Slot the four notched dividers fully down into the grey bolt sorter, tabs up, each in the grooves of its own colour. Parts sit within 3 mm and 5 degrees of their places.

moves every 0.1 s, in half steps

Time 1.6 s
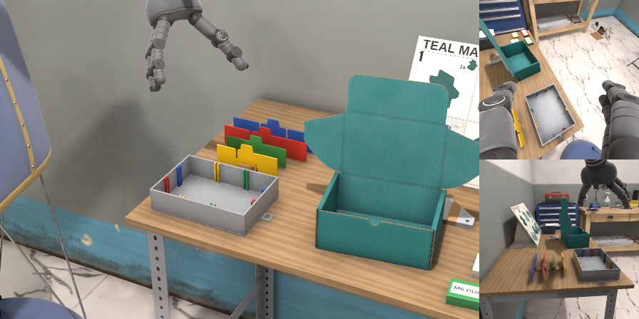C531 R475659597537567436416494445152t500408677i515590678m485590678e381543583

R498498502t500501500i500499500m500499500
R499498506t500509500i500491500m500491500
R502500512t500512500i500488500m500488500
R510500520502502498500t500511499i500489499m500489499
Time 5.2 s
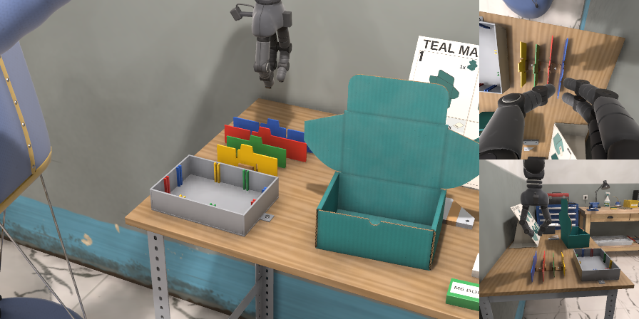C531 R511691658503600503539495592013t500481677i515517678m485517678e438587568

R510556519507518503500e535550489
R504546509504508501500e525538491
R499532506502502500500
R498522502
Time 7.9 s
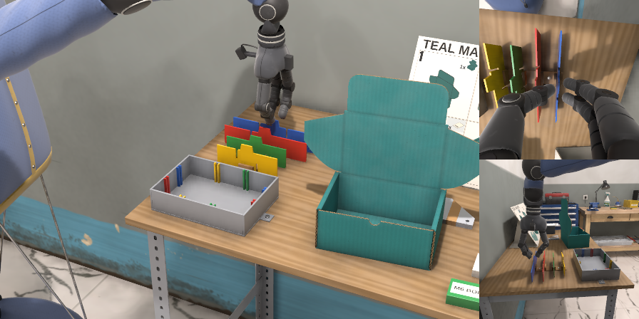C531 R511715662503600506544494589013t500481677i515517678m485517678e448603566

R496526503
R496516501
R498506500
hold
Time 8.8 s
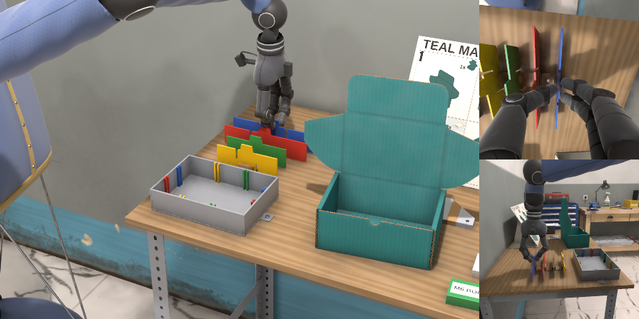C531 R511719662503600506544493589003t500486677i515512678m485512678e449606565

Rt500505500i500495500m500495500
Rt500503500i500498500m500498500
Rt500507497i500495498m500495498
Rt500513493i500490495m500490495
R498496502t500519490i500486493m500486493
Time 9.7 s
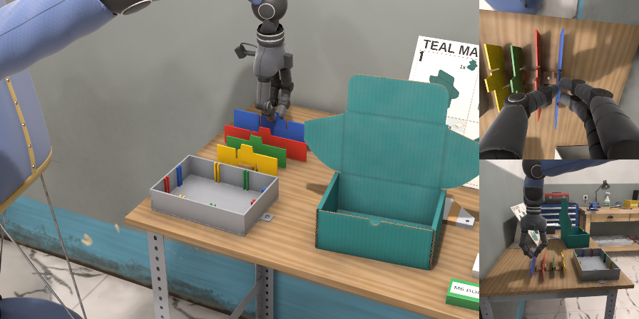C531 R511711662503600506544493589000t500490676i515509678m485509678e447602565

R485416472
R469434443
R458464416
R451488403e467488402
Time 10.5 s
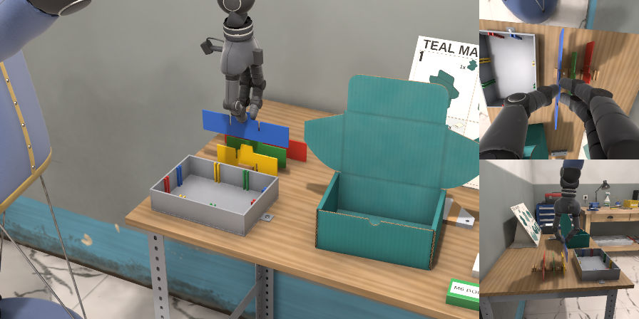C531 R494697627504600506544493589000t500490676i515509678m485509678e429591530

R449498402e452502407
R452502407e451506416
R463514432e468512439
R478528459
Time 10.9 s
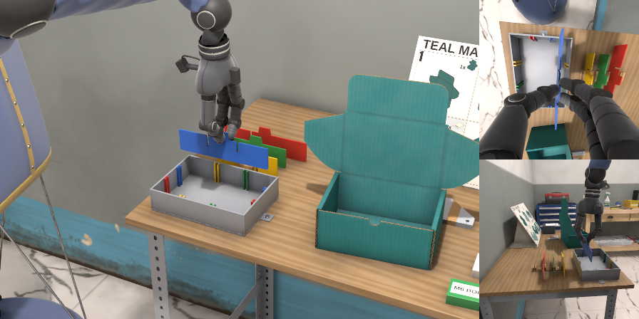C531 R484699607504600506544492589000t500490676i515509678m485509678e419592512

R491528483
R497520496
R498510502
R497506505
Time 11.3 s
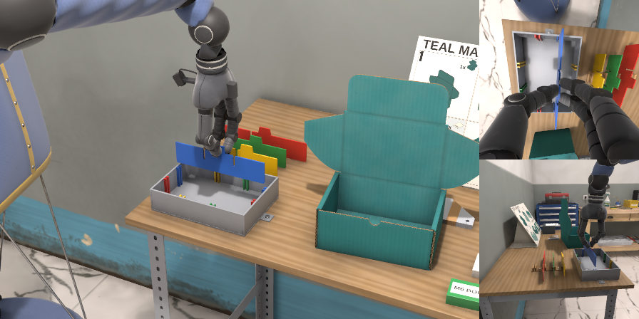C531 R483704604503600506544493589000t500490676i515509678m485509678e419595509

hold
R498498502
hold
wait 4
R500500502502498500500
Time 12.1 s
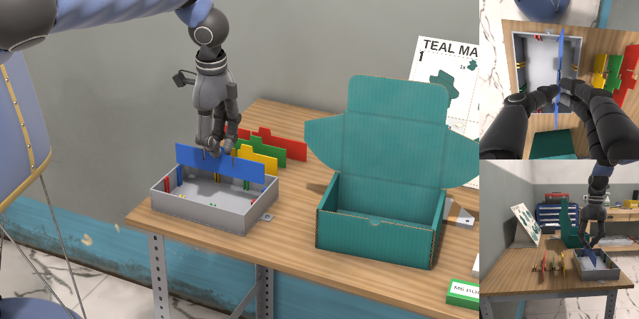C531 R483704604503600506544493589000t500490676i515509678m485509678e420595509

R502500500504498501500
R500500500
R498502502
R499504504
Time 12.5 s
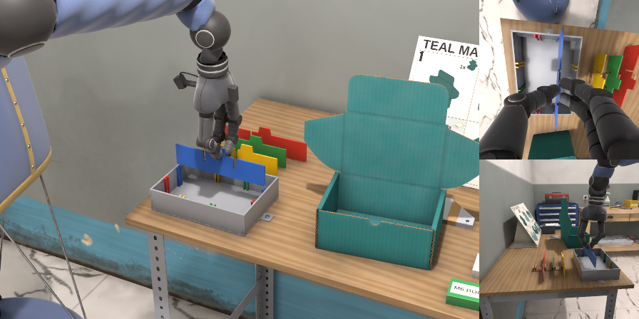C531 R483705604502600508544492590000t500490676i515509678m485509678e420597508

R498504502
R498506502
R498506502
R500506502500500502500
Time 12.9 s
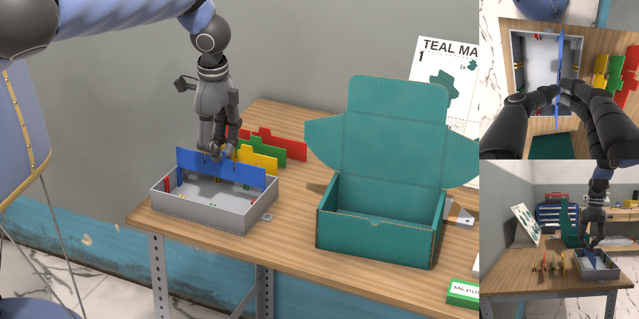C531 R483707604502600508544492590000t500490676i515509678m485509678e420598507

R500504500
R502502500
R502500500
R500502502500500498500i500485492
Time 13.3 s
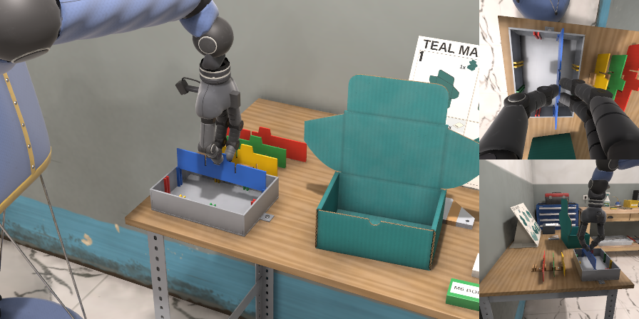C531 R484708604501600508544492590000t500490676i515509678m485509678e421599507

R499508504
R496512503500500498500
R496516503e504506499
R496518503
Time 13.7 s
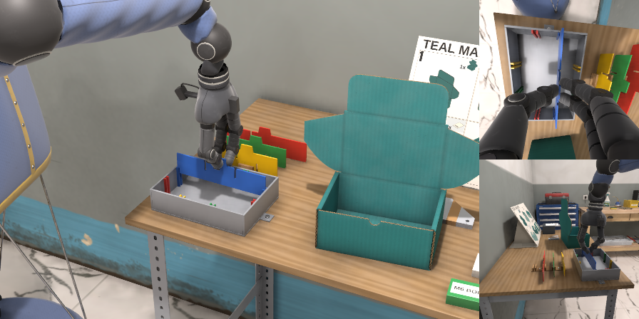C531 R484711604502600508544492590000t500490676i515509677m485509678e422600507

R497518505
R498518502
R498518502
R498516502
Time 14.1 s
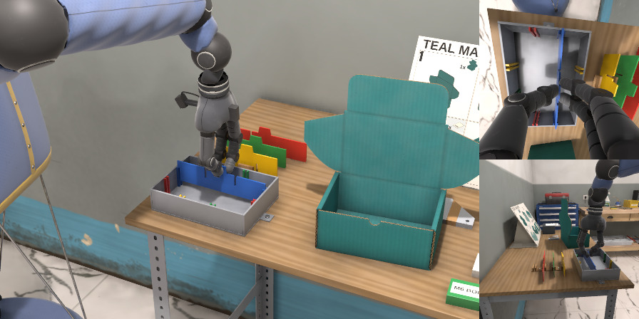C531 R484716604502600508543492590000t500490676i515509677m485509678e423602507

R498514502
R498510502
R498508502
R498504502
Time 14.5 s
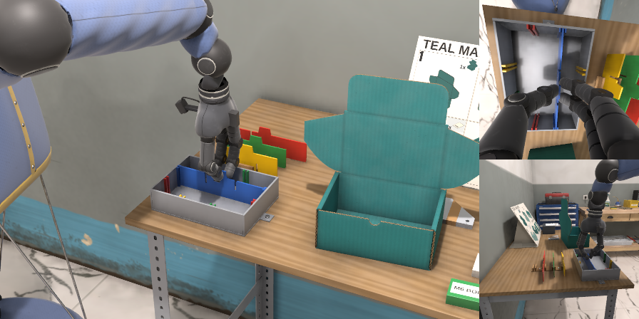C531 R484719604502600508543492590000t500490676i515509677m485509678e424604506

R498502502
R498500502
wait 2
Rt500509496i500492497m500493497
Rt500499500i500499500m500499500
Rt500498500i500501500m500501500
Rt500498500i500503500m500503500
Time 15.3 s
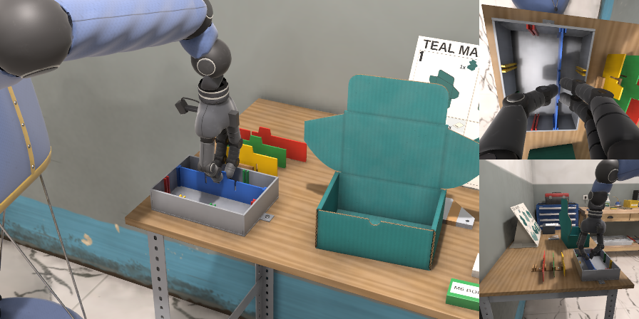C531 R484719604503600508543491590001t500487676i515511678m485511678e424604506

Rt500497500i500504500m500504500
Rt500495500i500506500m500506500
Rt500495500
hold
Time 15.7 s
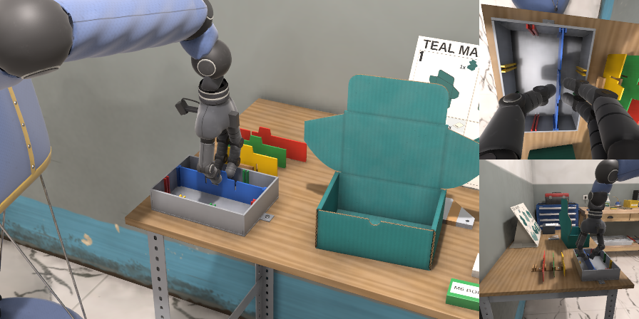C531 R483719604502600508543492590011t500482676i515516678m485516678e425605506

hold
hold
R498492502
R498480502
R502462510
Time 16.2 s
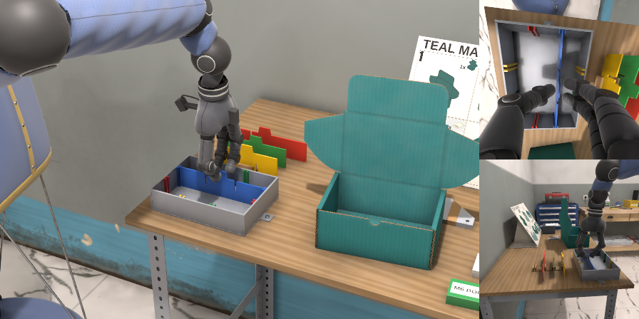C531 R484716604503600508544491590013t500482676i515517678m485517678e424604506

R508444521e492468522
R519448545498500500500
R533470575496500499500
R542492590
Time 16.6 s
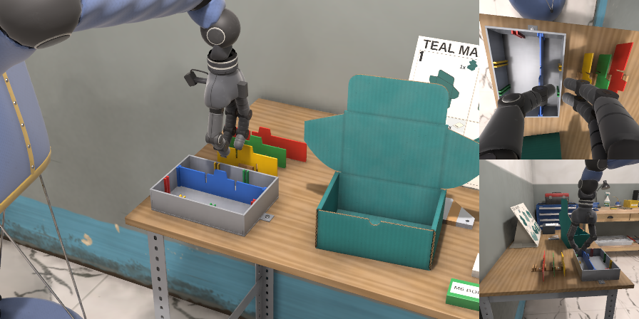C531 R489708616503600507543493590013t500482676i515517678m485517678e427598517

R542498590498502500500e547498587
R532502573498502498500
R522506553
R512510530
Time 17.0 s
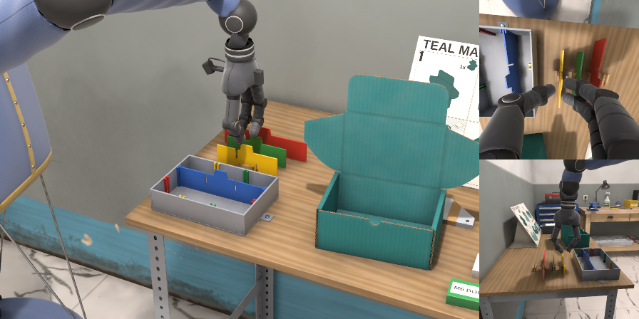C531 R496709630503600505544494589013t500482676i515517678m485517678e435597533

R505512513
R501510506
R499506504
R499502504
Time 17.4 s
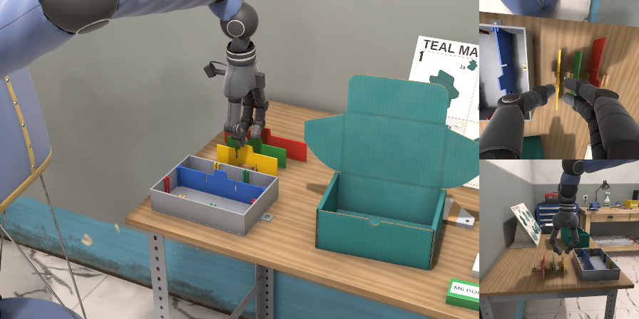C531 R496711631503600505544494589013t500482676i515517678m485517678e437599534

hold
hold
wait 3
R500506502
R500516500
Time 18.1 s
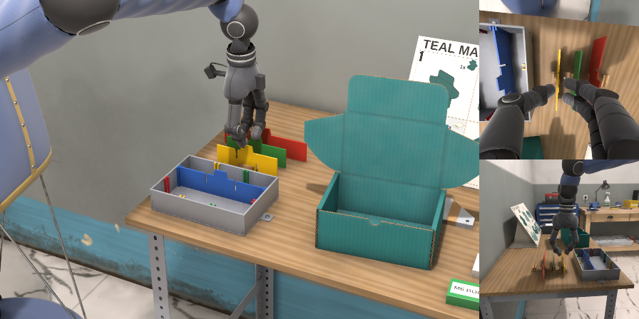C531 R496713631503600505544494589013t500482676i515517678m485517678e437600534

R500524500
R500526502
R498522502
R498514502
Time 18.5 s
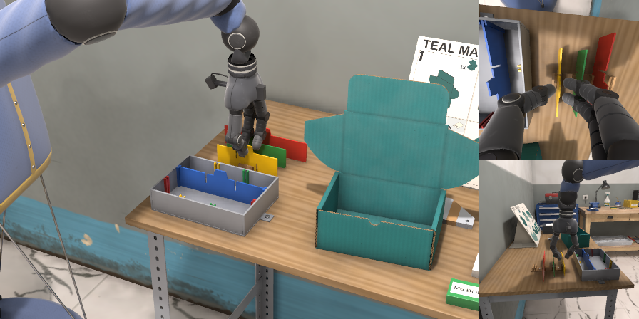C531 R497718631503600505544494589013t500482676i515517678m485517678e439603534

Re503502504
hold
hold
hold
Rt500504500i500496500m500496500
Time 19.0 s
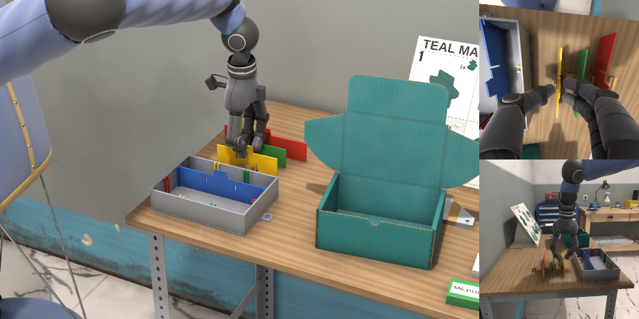C531 R497719631503600505544494589013t500482676i515517678m485517678e439603534

Rm500495500
Rt500505500i500495500
Rt500505500i500495500m500495500
Rt500504500i500495500m500495500
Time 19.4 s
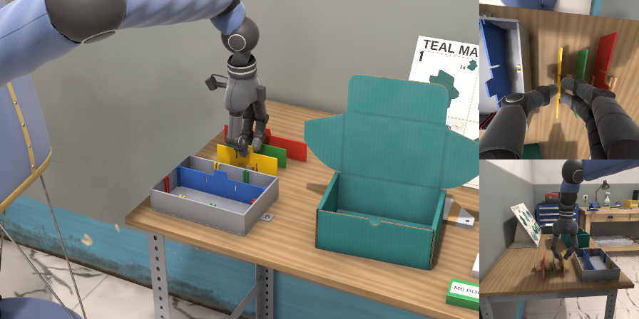C531 R497719631503600505544494589003t500487676i515512678m485512678e439603534

Rt500504500i500495500m500495500
Rt500503499i500498499m500498499
Rt500510495i500493496m500493496
Rt500517491i500488494m500488494
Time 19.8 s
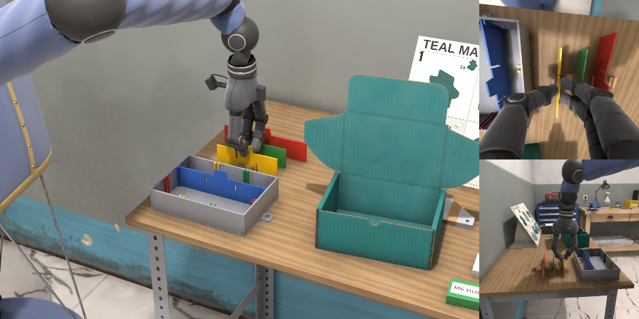C531 R497719631503600505544494589000t500488677i515510678m485510678e439603534

Rt500518490i500486493m500486493
R498496502t500518491i500486494m500486494
R498484502
R498468502t500517492
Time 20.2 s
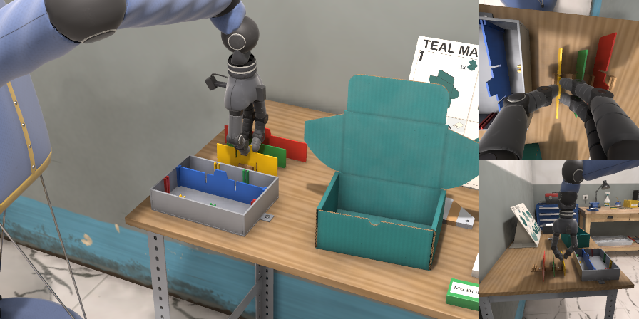C531 R497718631503600506544494589000t500490676i515509677m485510678e439602534

R498442502
R498418500500496500500e474458505
R485416487498482500500e462450495
R472428471498466500500e455454480
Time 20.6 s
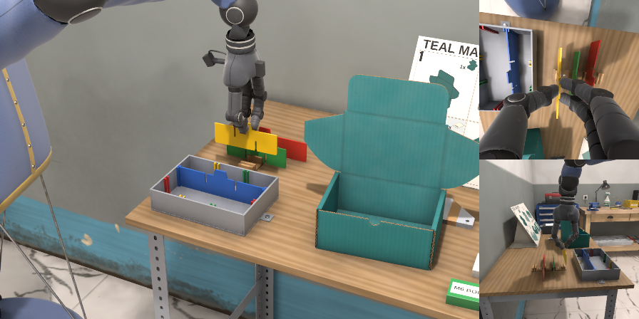C531 R495703629503600505539494592000t500490676i515509677m485510678e433594533

R466458462498450502500e458466473
R468484461496436503500e467474476
R469498463496428501500e472480479
R469498465498428500500e471480477
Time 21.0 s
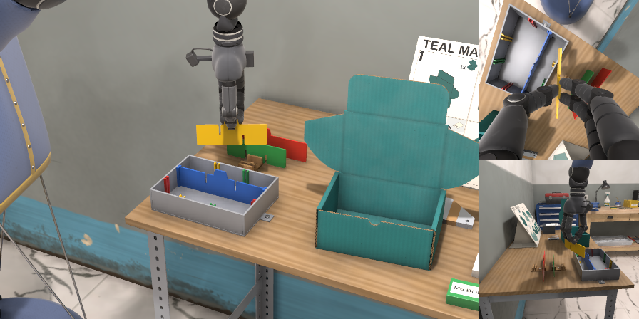C531 R488697621500600505494495600000t500490676i515509677m485510678e424587528

R467500466498428500500e471480477
R469496465500428502500e470480479
R469498465500430502500e470482481
R467498464500430502500e470482481
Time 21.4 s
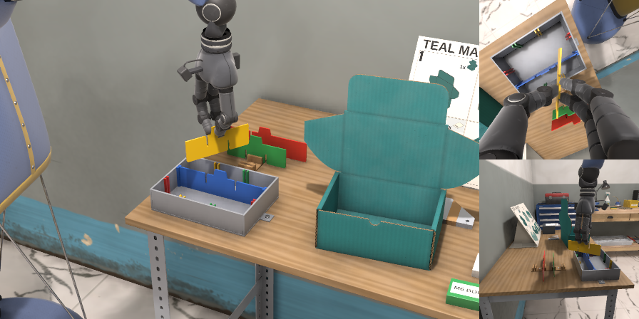C531 R481698612497600504443495582000t500490676i515509677m485510678e417582523

R467498464500430502500e468482480
R464502462500436502500e469486477
R472514469500456500500e481498477
R480528479500476500500e496510480
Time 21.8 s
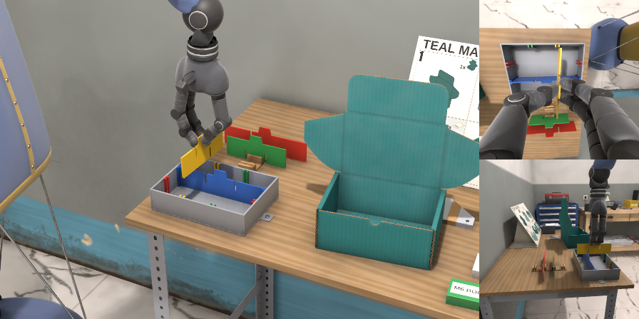C531 R474699604495600503413494548000t500490676i515509677m485510678e410579518

R490528492500490502500e506514489
R496518499
R498508502
R498504502
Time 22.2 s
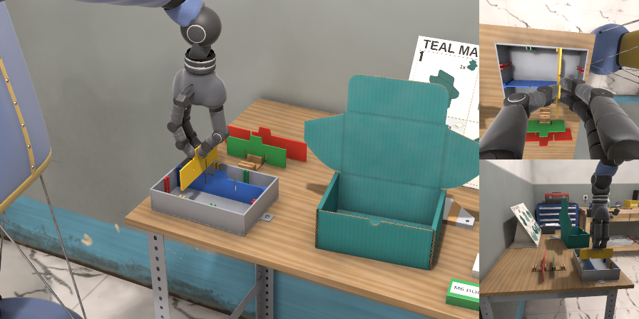C531 R473704602494600503411493544000t500490676i515509677m485510678e411581517

hold
hold
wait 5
R498500502
R501504504500502502500
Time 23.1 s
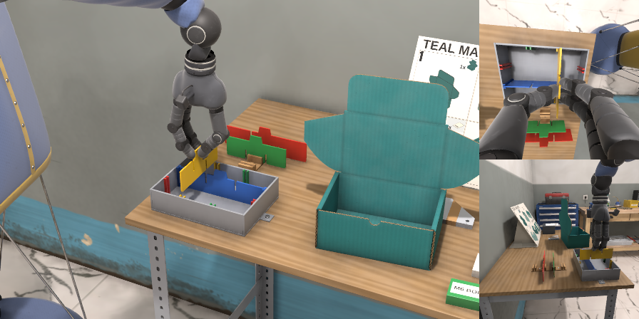C531 R473704602494600503411493544000t500490676i515509677m485510678e411581517

R501506504
R500508502
R498506502
R496506503502500498500
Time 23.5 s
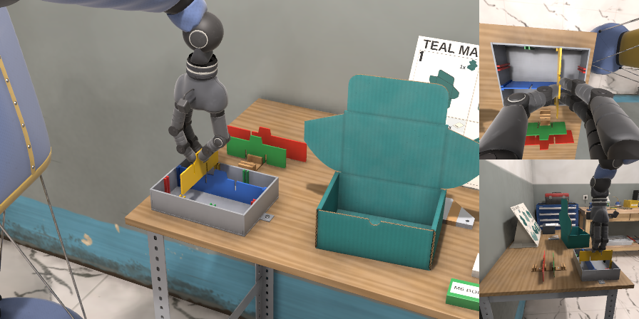C531 R474706602493600503411492545000t500490676i515509677m485510678e413582517

R496506501
R498504498504500499500
R498502500
R498502498
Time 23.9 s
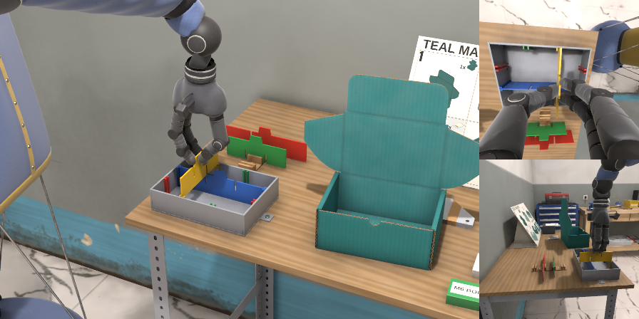C531 R473708602494600506411492545000t500490676i515509677m485510678e413584514

R498504500498500500500
R499506504496500501500
R499512506496500501500
R499516504
